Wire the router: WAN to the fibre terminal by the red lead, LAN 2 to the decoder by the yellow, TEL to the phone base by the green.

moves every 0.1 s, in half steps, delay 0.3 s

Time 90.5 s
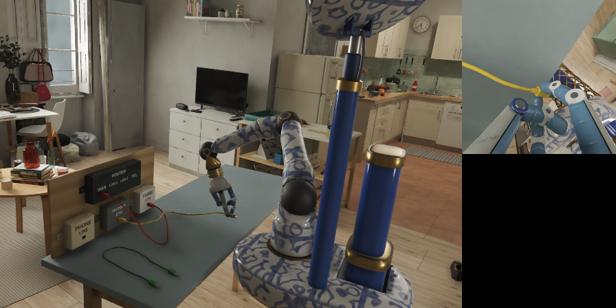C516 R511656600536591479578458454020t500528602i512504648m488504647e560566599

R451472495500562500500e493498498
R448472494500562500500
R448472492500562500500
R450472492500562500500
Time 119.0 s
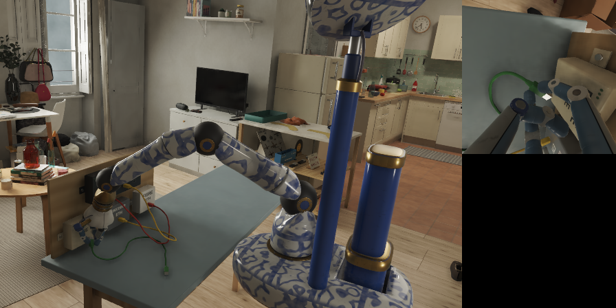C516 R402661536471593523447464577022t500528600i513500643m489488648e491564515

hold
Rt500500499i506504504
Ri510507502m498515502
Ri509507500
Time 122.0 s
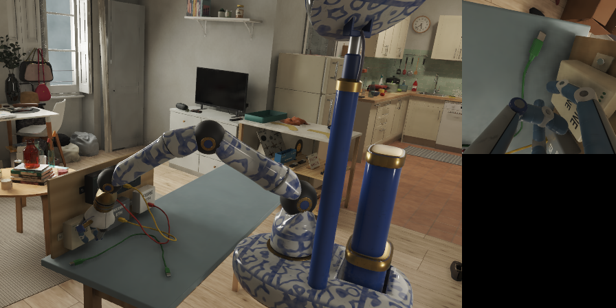C516 R403660535470592523440463570031t500528603i518511646m482511646e492562514

R503500486504438499500
R498500488500438500500
R496502489500438500500
R492500490501436502500
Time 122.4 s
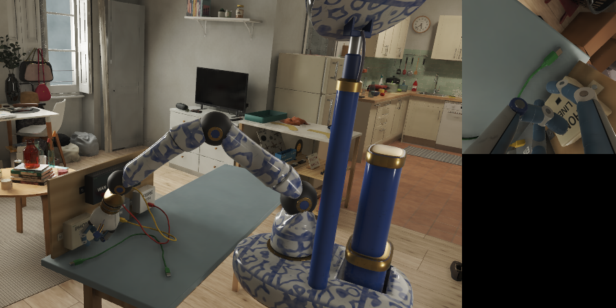C516 R406660530461591517417458537031t500528603i518511646m482511646e496556518

R490502491500438506500
R487504494502438510500
R488508496502442512500
R487508501501446515500
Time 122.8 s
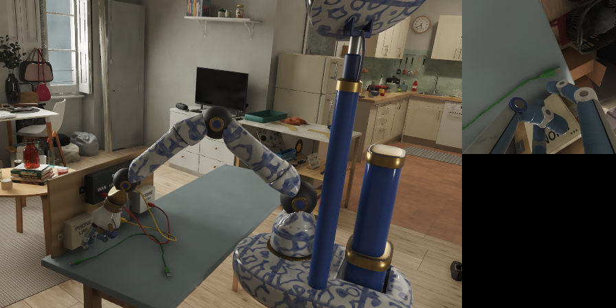C516 R405660527457590500410457495031t500528603i518511646m482511646e496556532

R490506502499456513500
R492502501498468511500
R496502500498482507500
hold
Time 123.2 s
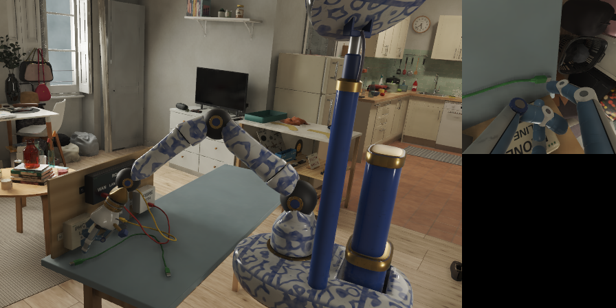C516 R402661525454587483424451458031t500528603i518511646m482511646e496561549

R500500500500500500500
hold
hold
R493514503
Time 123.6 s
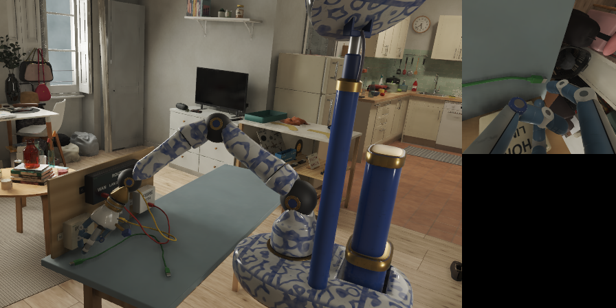C516 R401661525452584476434447447031t500528603i518511646m482511646e496565556

R486530503500498500500
R486540503
R492540501
R496534500
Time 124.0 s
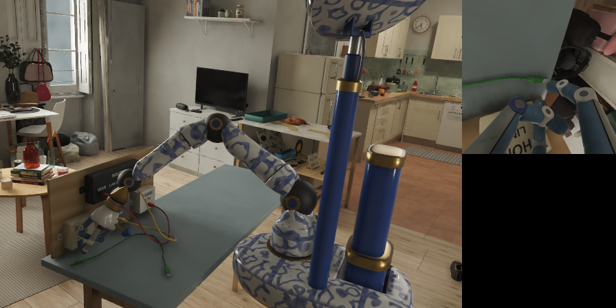C516 R401661525452584476434447447031t500528603i518511646m482511646e496566556

R497528499
R498514501
hold
hold
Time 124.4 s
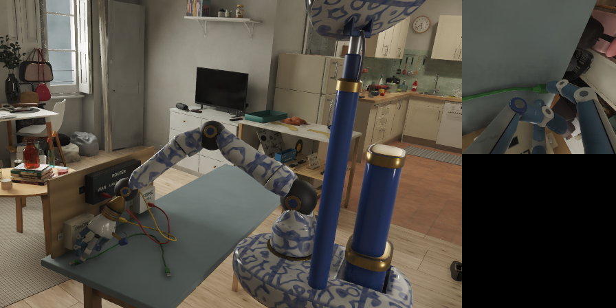C516 R398670526453585475434447446031t500528603i518511646m482511646e492572556

Ri492495501m508495500
hold
Ri493495500
Ri496496499m505497500
R498504501500500500500m507497499
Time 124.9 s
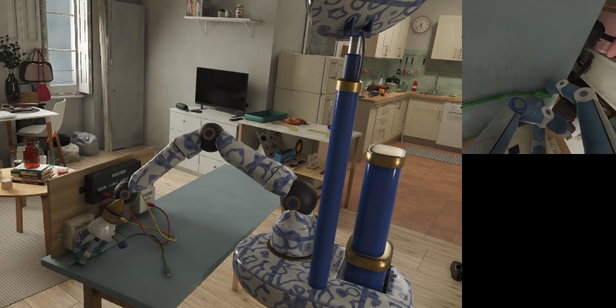C516 R398672526452584475434447446030t500528603i517511647m483510647e492573556

Rm510496498
Rm511496496
Rm512496494
Rm511497494
